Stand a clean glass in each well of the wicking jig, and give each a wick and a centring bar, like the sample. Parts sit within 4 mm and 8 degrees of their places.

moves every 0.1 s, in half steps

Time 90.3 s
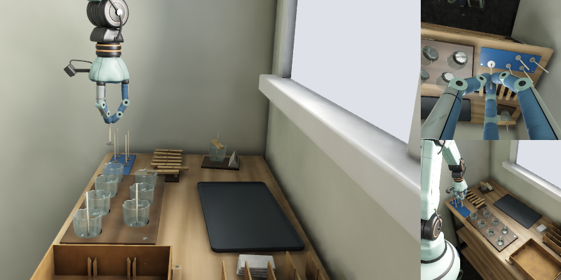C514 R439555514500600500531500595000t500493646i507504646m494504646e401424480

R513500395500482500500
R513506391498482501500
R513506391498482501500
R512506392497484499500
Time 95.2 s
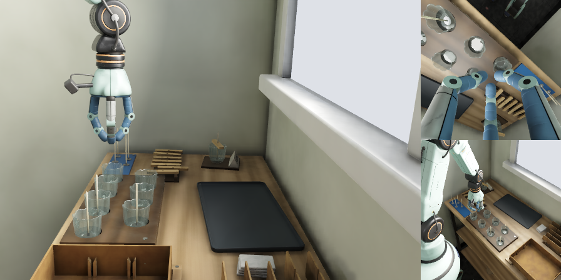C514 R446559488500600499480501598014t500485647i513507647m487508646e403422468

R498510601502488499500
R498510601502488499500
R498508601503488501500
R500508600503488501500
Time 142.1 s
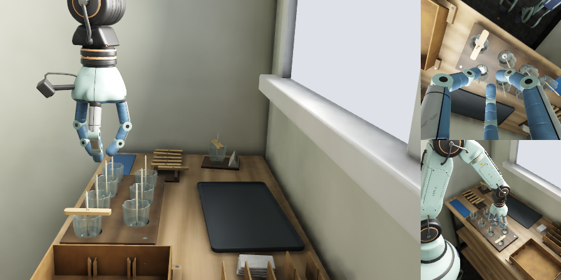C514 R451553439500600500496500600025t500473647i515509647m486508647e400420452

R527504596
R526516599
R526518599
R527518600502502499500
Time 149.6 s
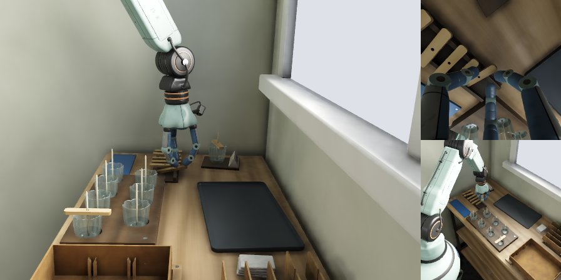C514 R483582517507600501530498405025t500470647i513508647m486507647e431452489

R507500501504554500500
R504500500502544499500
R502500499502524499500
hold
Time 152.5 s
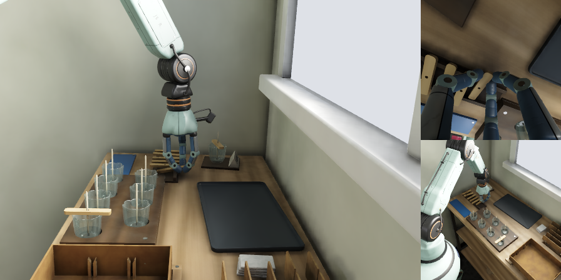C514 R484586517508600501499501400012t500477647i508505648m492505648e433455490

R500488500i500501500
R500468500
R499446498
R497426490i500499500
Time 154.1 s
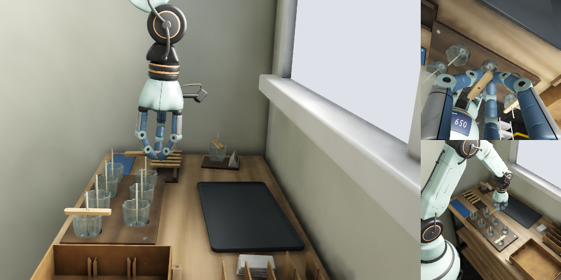C514 R473560461493600501503501400013t500477647i509506648m492505648e420433460

R481500398497498508500
R482500404497498508500
R485498410499498507500
R489498427498498505500
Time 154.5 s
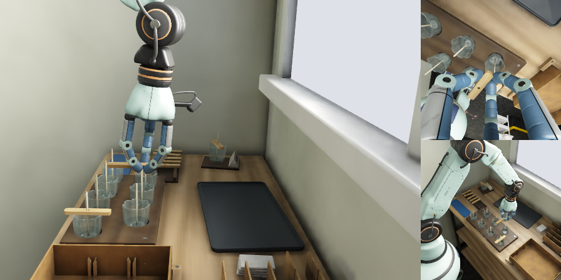C514 R469560440488599500504501400013t500477647i509506648m492505648e420433451

R491500451497498504500
R495500476
R498500492
hold
hold
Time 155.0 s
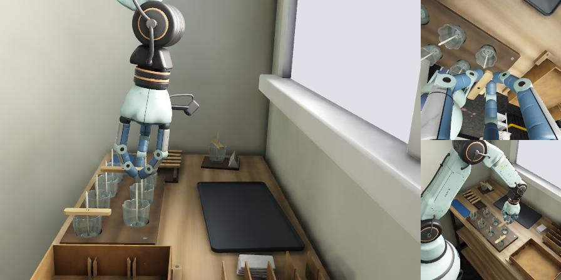C514 R468560435487599499505500400013t500477647i509506648m492505648e420433448

R509508505
R519514506501498502500
R524516508
R521516507500498500500
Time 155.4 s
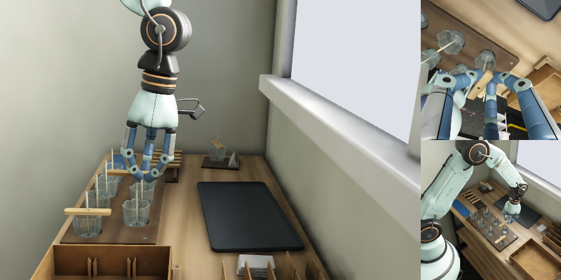C514 R472562437486599499506500400013t500477647i509506648m492505648e423436449

R516516505
R510514502
R505510502
hold
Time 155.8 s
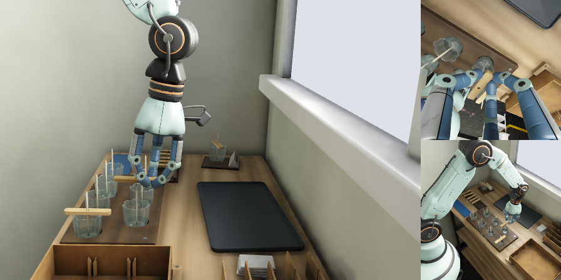C514 R474565437486599499506500400013t500477647i509506648m492505648e426438449

R500500500
hold
hold
R500506500
R499514498
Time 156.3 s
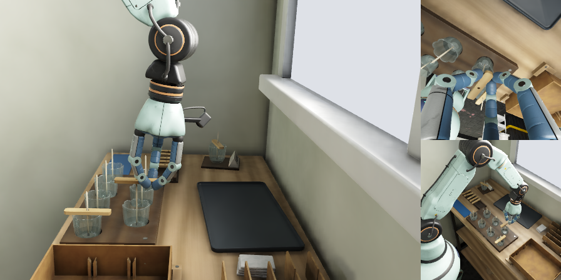C514 R474566437486599499506500400013t500477647i509506648m492505648e426438449

R499518498
R501520497
R502528499
R502534499
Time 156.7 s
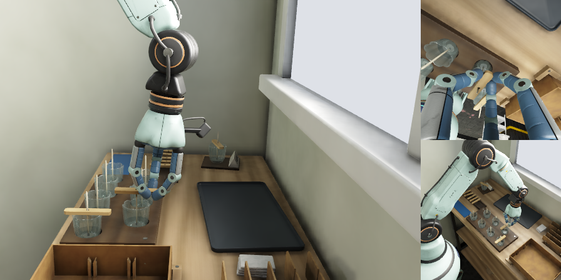C514 R474572437486599499506500400013t500477647i509506648m492505648e429441448

R500528500
R500520500
R498510501
hold
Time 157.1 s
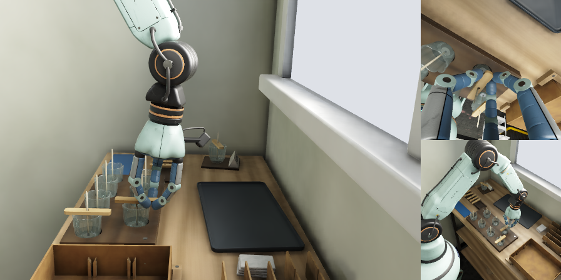C514 R474575437486599499506500400013t500477647i509506648m492505648e431444448

R500500500
hold
Rt500498499i502501500m498501500
hold
hold
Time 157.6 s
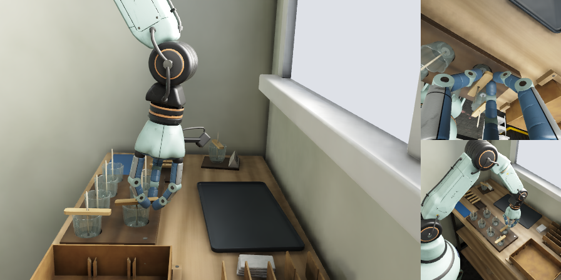C514 R474575437486599499506500400016t500475646i510507648m491506648e431444448

Rt500497500
Rt500496501i502500500m498501500
Rt500496501
Rt500497501
Rt500498500i502501500m498500500
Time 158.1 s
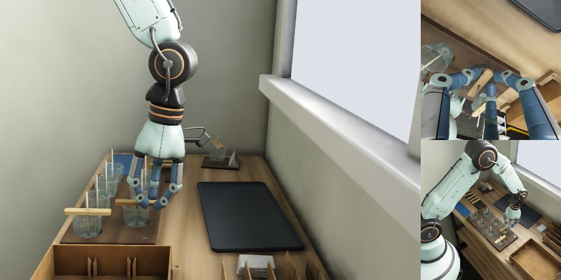C514 R474575437486599499506500400022t500471647i512507648m488507648e431444448

Rm498500500
hold
Ri502501500m499501500
Rm499501500
Rm499501500
Ri500500499m500500499
R499490498i499499499
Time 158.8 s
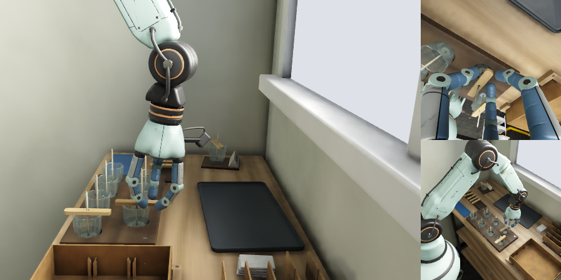C514 R474575437486599499506500400025t500470647i514508648m487508647e431444448

R501476497502498499500
R500458500502496499500
R499442507500492500500
R499432525502476499500
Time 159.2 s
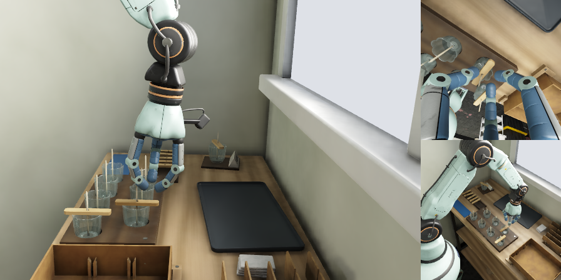C514 R474565438487599499512501401024t500470647i513508647m487507647e427439448

R499432543506458499500
R499456556508446498500
R500484563508440498500
R500504564508438498500
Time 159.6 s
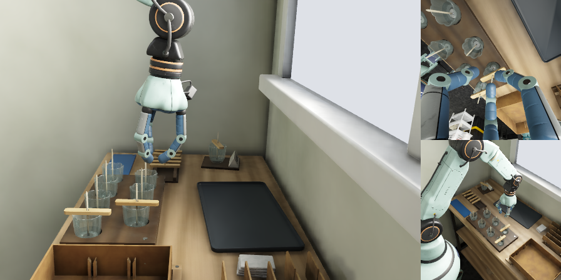C514 R474557450489599499551505414024t500470647i513508647m487507647e421433454

R500510564508436498500
R498512563508436498500
R498512563508438498500
R499512565508438498500
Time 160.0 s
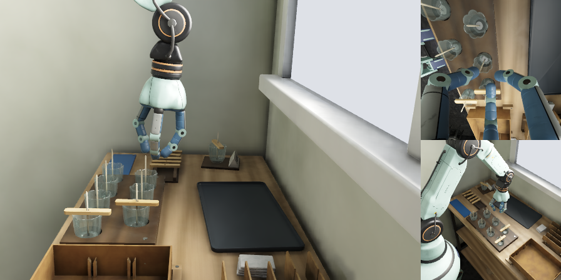C514 R474560464490600499585508448024t500470647i513508647m487507647e421433460

R500510564507436496500
R500510563507436496500
R498510563505436497500
R500512563505438497500
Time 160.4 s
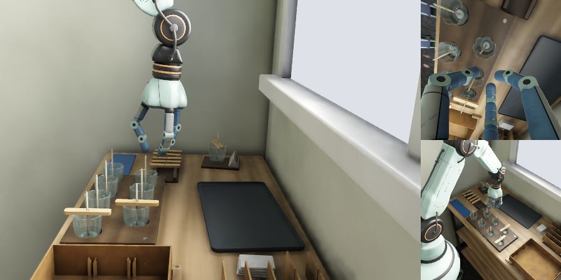C514 R474562478493600499600507494024t500470647i513508647m487507647e422434466

R500512564505436497500
R499510565505436497500
R499510565505438497500
R499510565505438497500
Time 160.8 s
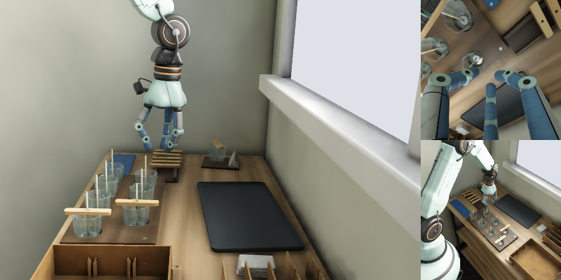C514 R474564492495600500591505541024t500470647i513508647m487507647e423436473

R500510563504436498500
R498512563504436498500
R500512564504438498500
R500510564503436496500
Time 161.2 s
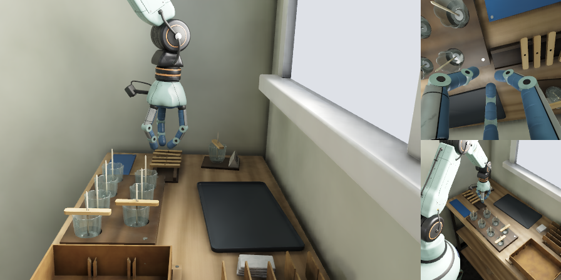C514 R474567507496600499562503579024t500470647i513508647m487507647e424439480

R498510563503436496500
R498512563503438496500
R500516564503436496500
R499528561502440499500
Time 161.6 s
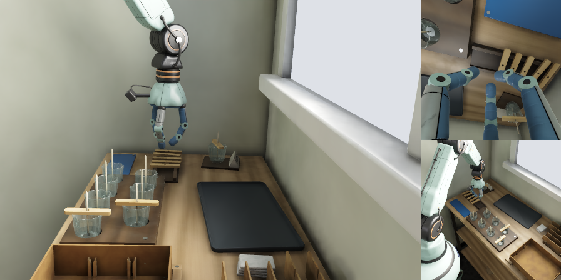C514 R474570520499600500518501598024t500470647i513508647m487507647e424443487

R498540555502446499500
R500544536501464497500
R500540518501482497500
R501526506
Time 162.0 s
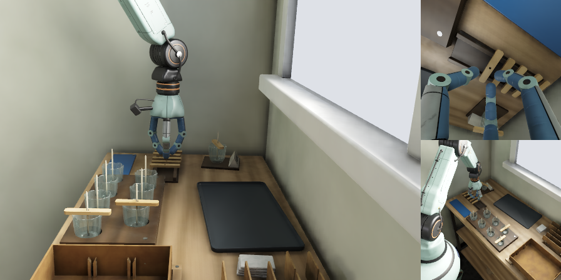C514 R473579527500600500495500600024t500470647i513508647m487507647e427450494

hold
hold
hold
Rt500504500i502501500m498501500
hold
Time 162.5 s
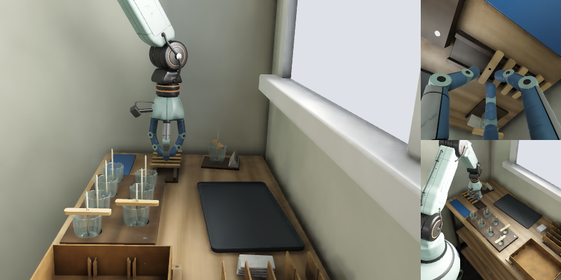C514 R474579527500600500495500600024t500472647i514508647m486508647e428451494

Rt500503500
hold
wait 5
R499512503
R498526505
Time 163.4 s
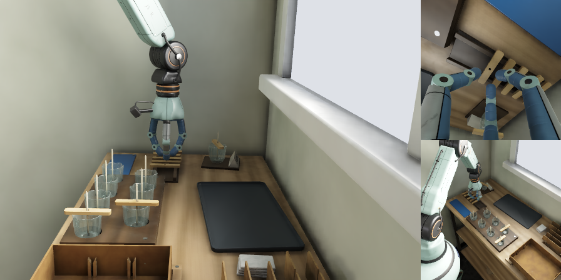C514 R474580527500600500495500600025t500474647i515509647m485508647e428451494

R499530503
R500528500
R500522496
R499518494
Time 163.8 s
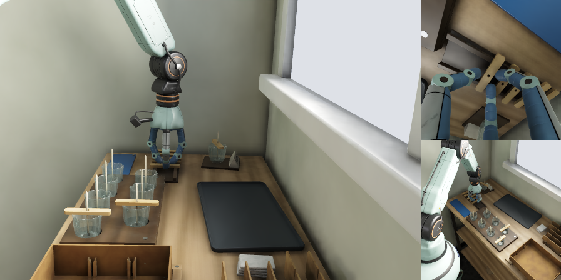C514 R473586528500600500495500600025t500474647i515509647m485508647e430455496

hold
hold
Rm498501501
Ri500500499m497501501
Rt500504500i498498500m502498500
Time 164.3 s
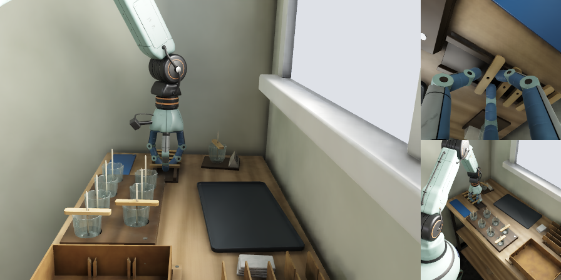C514 R473587527500600500495500600024t500474647i514509646m486509646e430456496

hold
Ri497498500m502498500
Rt500505500i497499500m503499500
Ri497499500m503499500
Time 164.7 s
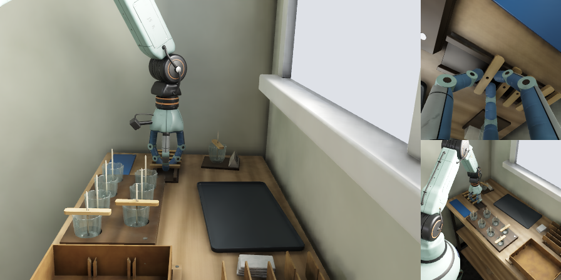C514 R473587527500600500495500600017t500478647i512507647m488507647e430456496

Rt500504500
Rt500505500i498498500m502498500
Rt500506499i498497500m502497500
Rt500506498i499496500m501496500
Rt500507497i499495500m501495500
Rt500505497i498494498m502494499
Ri497493497m503493498
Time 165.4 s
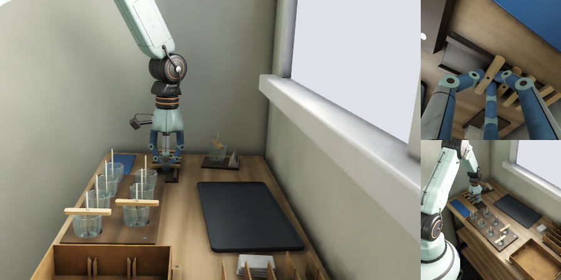C514 R473587527500600500495500600014t500480648i511507648m489507648e430455496

hold
Rt500502499i498499499m501499499
R500496500t500502499i499500500m500501500
R500488500
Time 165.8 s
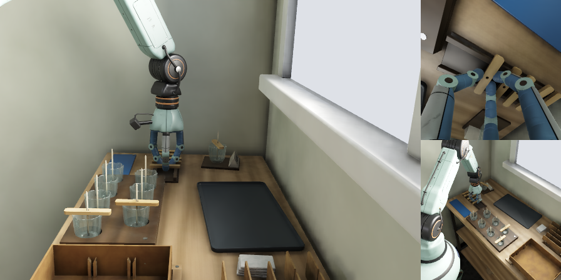C514 R473587527500600500495500600014t500478648i510506648m490506648e430455496

R501466497i500499500
R499442494m500499500
R492426479
R486422462
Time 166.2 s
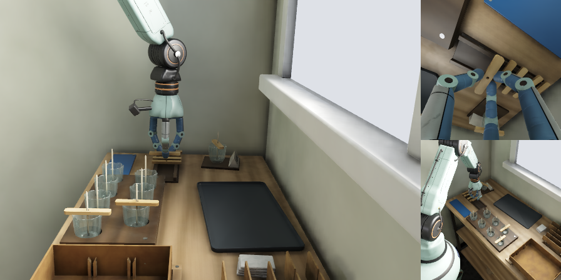C514 R473576525500600500496500600015t500478647i510507648m490507648e426447492

R479432439
R471450418
R467472405
R464486400
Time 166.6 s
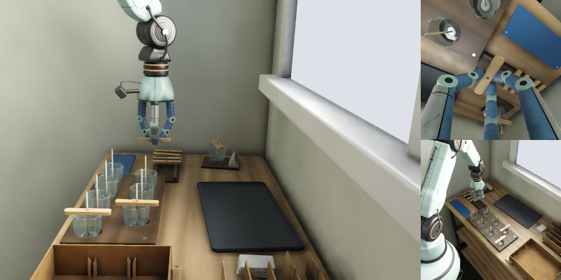C514 R467565509501600500495500600015t500478647i510507648m490507648e418435481

R463492398
R462494396
R465494397
R465494397
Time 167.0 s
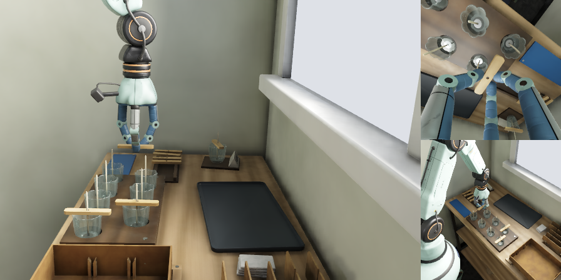C514 R459563486500600500495500600015t500478647i510507648m490507648e413428470

R465494397
R463494398
R465494401
R468496407
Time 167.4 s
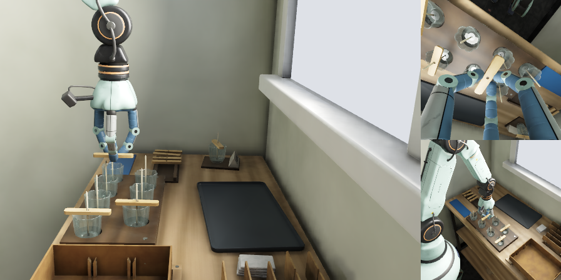C514 R451562464500600500495500600015t500478647i510507648m490507648e407424460

R476496427
R482498449
R491498473
hold
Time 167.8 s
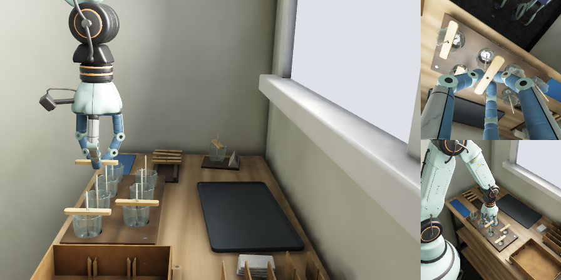C514 R447561452500600500495500600015t500478647i510507648m490507648e404422456

hold
hold
R501510497500502500500
R501518493500504500500
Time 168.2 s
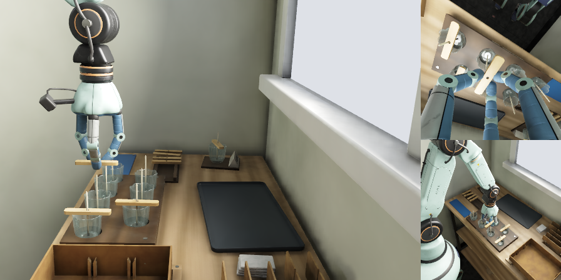C514 R447562452500600500496500600015t500478647i510507648m490507648e405423455

R501518493500504500500
R500516496
hold
hold
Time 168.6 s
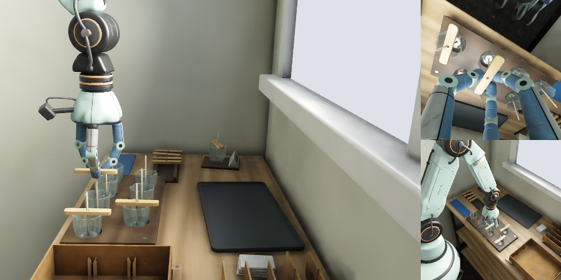C514 R447565451500600500498500600015t500478647i510507648m490507648e408424455

hold
hold
R502510499
R502520499
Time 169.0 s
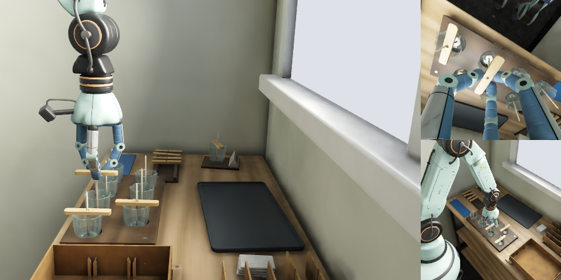C514 R447567451500600500498500600015t500478647i510507648m490507648e409425455

R501530502
R501534502
R500534500
R500528500
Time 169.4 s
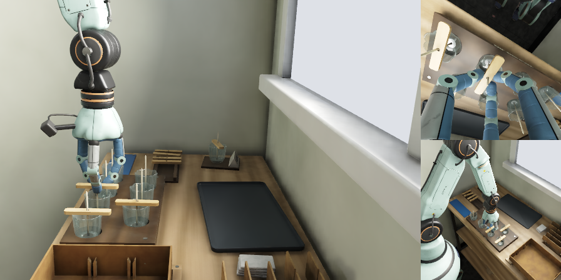C514 R447574451500600500498500600015t500478647i510507648m490507648e416429454

R500516500
hold
hold
Rt500498500i502501500m498501500
hold
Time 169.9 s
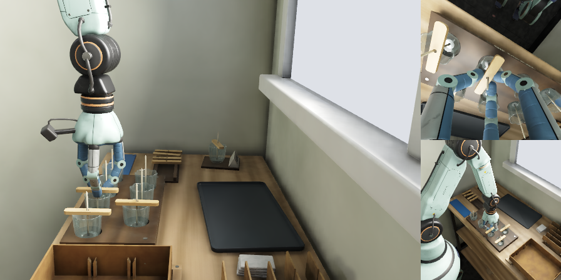C514 R447575451500600500498500600017t500477647i511507648m489508648e417430454

hold
Rt500498499
hold
hold
Rt500497500
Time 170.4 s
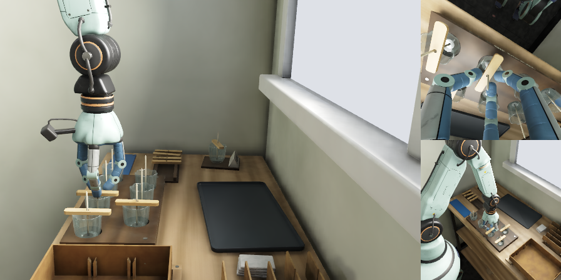C514 R447575451500600500498500600020t500475646i512508648m488508648e417430454

Rt500496501
hold
hold
R499490503t500499500
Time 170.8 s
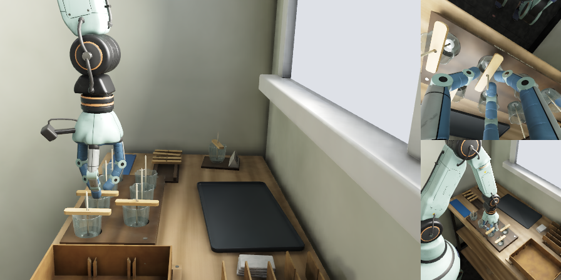C514 R447575451500600500498500600022t500471647i512508648m488508648e417430454

R499476503
R499460503t500501499i501500499m499500499
R502444504i503501500m497501500
R504426513t500502500i503501500m497501500
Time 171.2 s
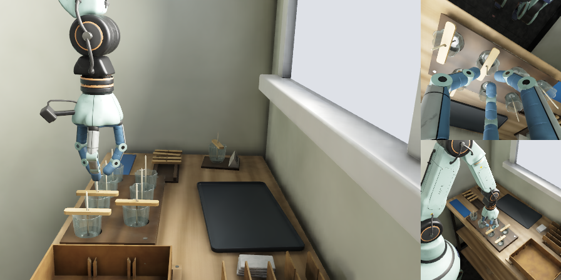C514 R447564452500600500498500600024t500472647i514508648m486508648e410425455

R510418529t500501500i502501500m497501500
R517436556t500501500
R525464579m499500499
R532494591i500500499m500500499
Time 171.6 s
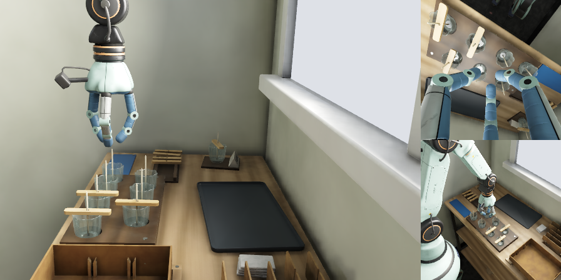C514 R452553465500600499498501600025t500473647i515509647m485509647e399420459

R531514594
R530522597
R529524595
R529526595502498499500
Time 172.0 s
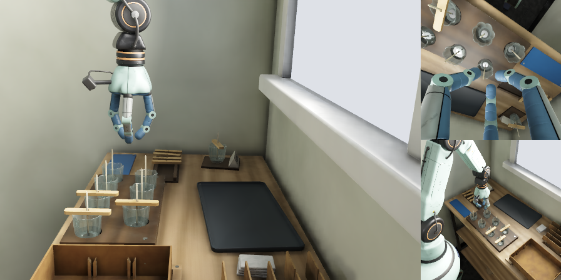C514 R458557486500600499498501600025t500473647i515509647m485509647e407425467

R531526594
R531526596
R529526595
R528526593
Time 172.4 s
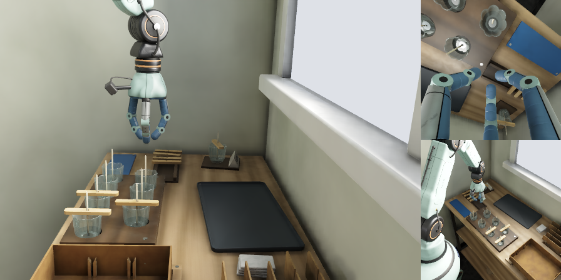C514 R464563507500600499497501600025t500473647i515509647m485509647e415432478

R530526592
R531528594
R529532591
R524542582502498499500
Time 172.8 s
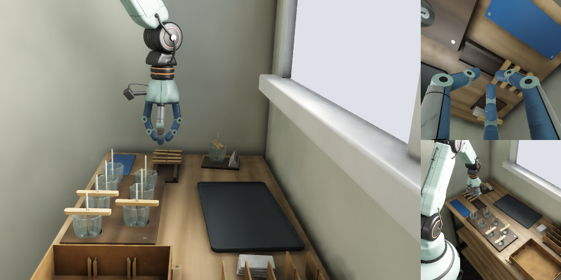C514 R471569527500600499497501600025t500473647i515509647m485509647e422442490

R521550565
R514548542
R506540522
R501522506
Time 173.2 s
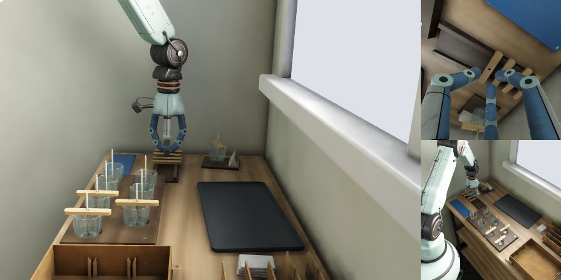C514 R473579535500600500496500600025t500473647i515509647m485509647e427452498

R500508500
hold
hold
R501512502
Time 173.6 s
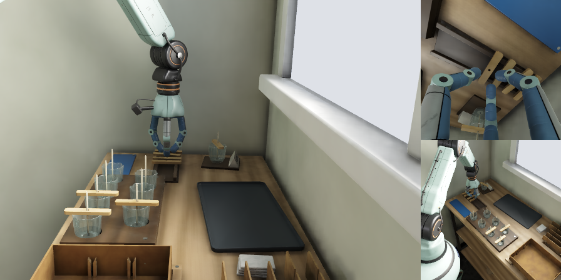C514 R473579535500600500496500600025t500473647i515509647m485509647e427453498

R500524504500498500500
R500530504
R500528500
R501522497
